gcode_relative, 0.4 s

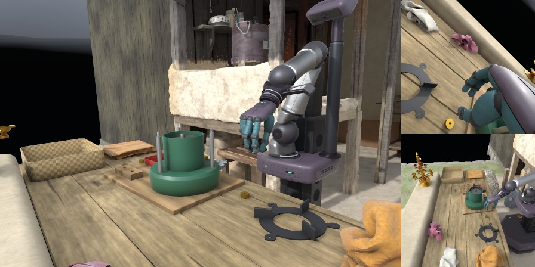R 538 222 160, 16 0 -99, 99 4 16, 26, tips 15 26 124, 24 68 125, 6 67 125, -10 40 66, -22 39 59. Base. Camera 1136 675 347, -64 -74 -19, -75 66 -4

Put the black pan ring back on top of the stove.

G91 G1 X-21.2 Y73.8 Z-55.1 A0.0 B-1.9 C0.6 S26.6
